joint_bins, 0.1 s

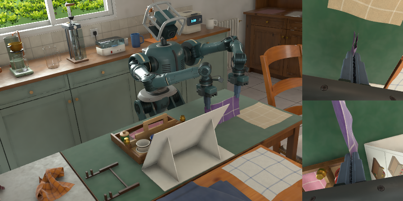R joints 91 20 -74 66 -96 103 -43, 571 -120 174, 2 4 -100, 100 -3 2, 2. L joints 108 17 -108 63 -66 84 -49, 574 96 172, 1 -8 -100, 100 -2 1, 2. Torso joints 302. Base. Camera 1696 -1132 901, -78 47 -41, 54 83 -9

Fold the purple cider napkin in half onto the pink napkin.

132 137 125 146 135 127 137 0 133 133 129 144 128 127 138 1 126 128 128 128
